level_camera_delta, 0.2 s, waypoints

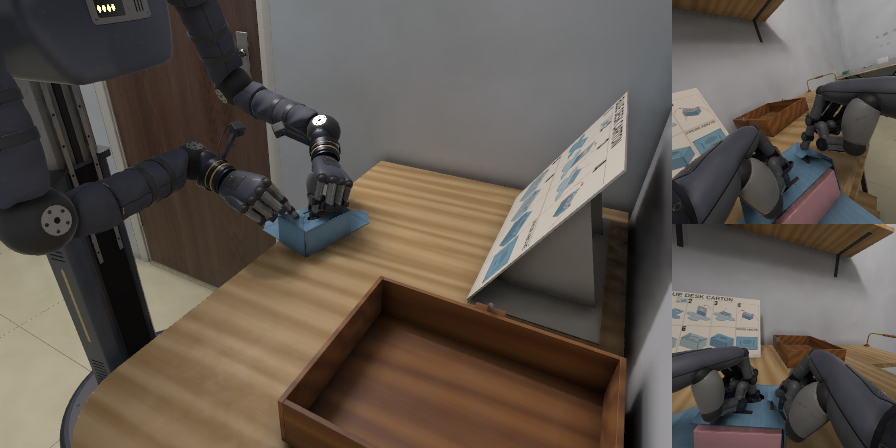R -83 406 725, 74 68 -2, 40 -46 -79, 0, tips 21 44 80, 17 49 125, 7 44 74, -10 40 66, -22 39 60. L -43 429 747, -20 83 -52, -36 44 83, 0, tips 21 -44 80, 18 -46 124, 6 -43 74, -10 -40 66, -22 -39 60. Base. Camera 478, 0 51 86, 100 0 0

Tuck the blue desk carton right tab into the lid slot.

R500503501500500500500t500499500i499500500r500500500l500500500 L500502500500500500500t500500501i500499500m500500500r500500500l500500500 B500500500
